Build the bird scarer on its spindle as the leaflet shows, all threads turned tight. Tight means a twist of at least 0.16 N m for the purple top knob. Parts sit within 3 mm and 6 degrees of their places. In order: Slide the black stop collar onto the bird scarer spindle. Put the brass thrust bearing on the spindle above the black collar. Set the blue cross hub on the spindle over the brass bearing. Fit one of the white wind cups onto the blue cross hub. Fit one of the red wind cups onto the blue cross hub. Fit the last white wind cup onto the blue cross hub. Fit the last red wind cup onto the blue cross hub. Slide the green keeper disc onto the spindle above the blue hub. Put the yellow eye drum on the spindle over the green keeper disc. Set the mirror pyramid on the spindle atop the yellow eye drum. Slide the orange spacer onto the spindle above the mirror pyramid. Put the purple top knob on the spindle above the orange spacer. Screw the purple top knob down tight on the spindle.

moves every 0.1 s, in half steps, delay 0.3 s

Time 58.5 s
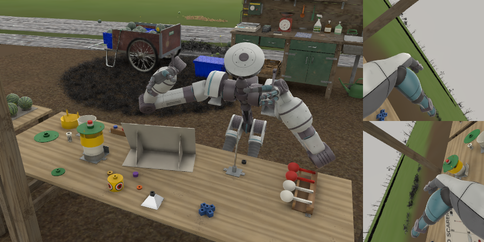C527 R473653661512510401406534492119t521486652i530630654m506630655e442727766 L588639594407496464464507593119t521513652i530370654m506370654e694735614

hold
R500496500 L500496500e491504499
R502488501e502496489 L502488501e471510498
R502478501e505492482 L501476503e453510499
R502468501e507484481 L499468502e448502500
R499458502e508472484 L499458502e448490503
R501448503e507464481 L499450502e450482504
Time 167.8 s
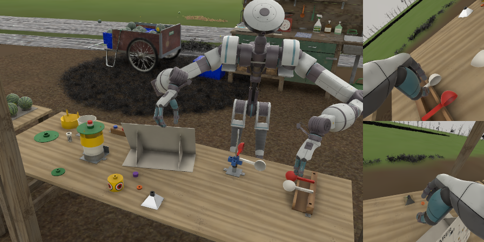C527 R485687613519593468415500448050t521523653i530593654m506593654e469686745 L656737578499600501553500585024t521464653i530420655m505419654e760681671

L497522501
hold
hold
L497502501
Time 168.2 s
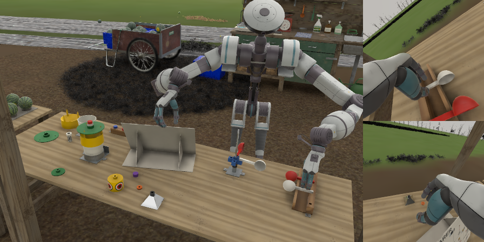C527 R485687613519593468415500448050t521523653i530593654m506593654e469686745 L660748570500600501541500591024t521464653i530420655m505419654e757687671

hold
hold
L499508502e501496498
L499518502
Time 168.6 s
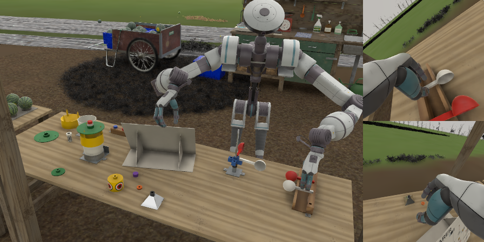C527 R485687613519593468415500448050t521523653i530593654m506593654e469685745 L660749570500600500541500591024t521464653i530420655m505419654e756687671

L499524502
L499526502
L499524502
L500520500
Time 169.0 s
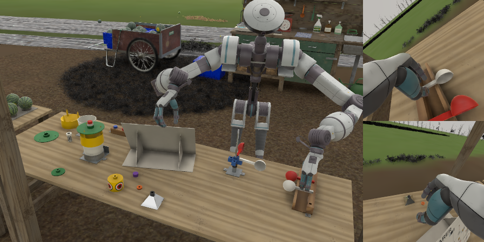C527 R485687613519593468415500448050t521523653i530593654m506593654e469686745 L660751570500600500541500591024t521464653i530420655m505419654e756687670

L500510500
hold
hold
Lt500497500i500502500m500501500
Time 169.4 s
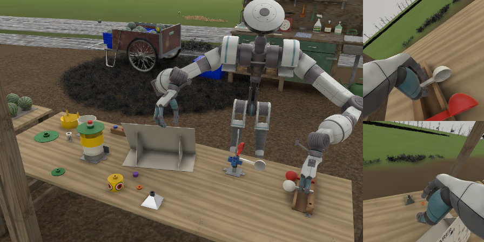C527 R485687613519593468415500448050t521523653i530593654m506593654e469686745 L660756570500600500541500591024t521464653i530420655m505419654e755689671

L500502500t500494500i500505500m500504500
hold
Lt500495500i500505500m500504500
Lt500495500i500505500m500504500
Lt500495500i500505500m500504500
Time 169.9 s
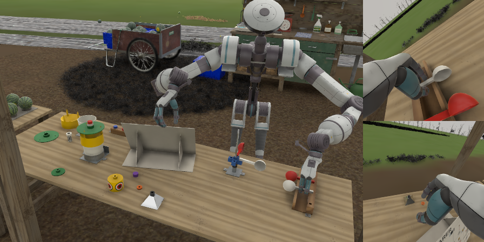C527 R485687613519593468415500448050t521523653i530593654m506593654e469686745 L660756570500600500541500591020t521462654i530422655m506421654e755689671

Lt500499500i500501500m500504501
Lm500505500
Lt500492497i499506498m500501499
Lt502481494i499512496m501503498
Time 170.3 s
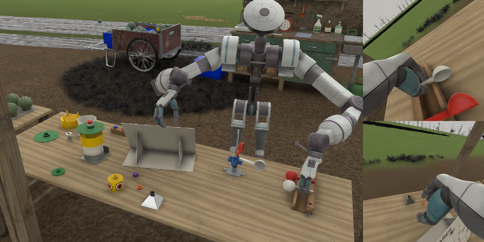C527 R485687613519593468415500448050t521523653i530593654m506593654e469686745 L660756570500600500541500591010t521457654i530427655m506426654e755689671

Lt503472489i499518493m501506496
Lt503471489i499519493m501509496
Li499519492
hold
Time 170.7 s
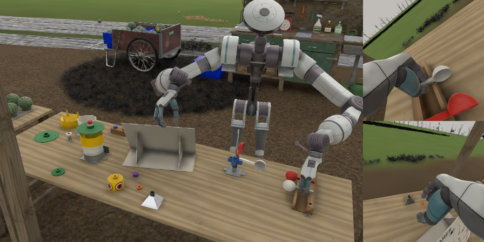C527 R485687613519593468415500448050t521523653i530593654m506593654e469686745 L660756570500600500541500591008t521455653i530428655m506427654e755689671

hold
hold
hold
hold
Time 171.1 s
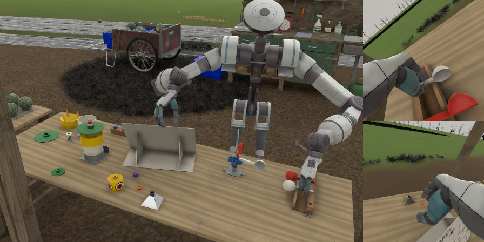C527 R485687613519593468415500448050t521523653i530593654m506593654e469686745 L660756570500600500541500591006t521454653i529428655m506427654e755689671

L501498498
L501488498
L500476500
L500464500
L498456499
L492448495
L476448489
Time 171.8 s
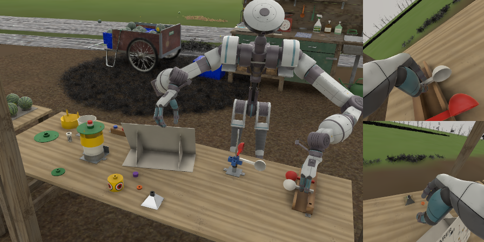C527 R485687613519593468415500448050t521523653i530593654m506593654e469686745 L660754570500600500541500591006t521454653i529428655m506427654e756689671

L441454477
L407466467e430508442
L383484461e405514433
L372494459e394520435
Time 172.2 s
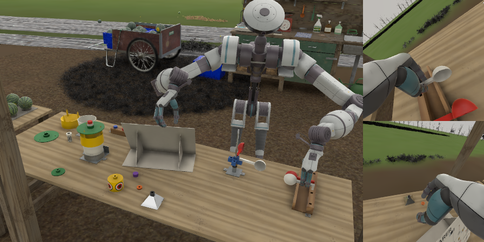C527 R486686613519593468415500448050t521523653i530593654m506593654e469685745 L658744569500600499541500591006t521454653i529428655m506427654e755686669

L370500463e385520442
L370506470e384520448
L368504476498500499500e385514453
L365506485e384512459
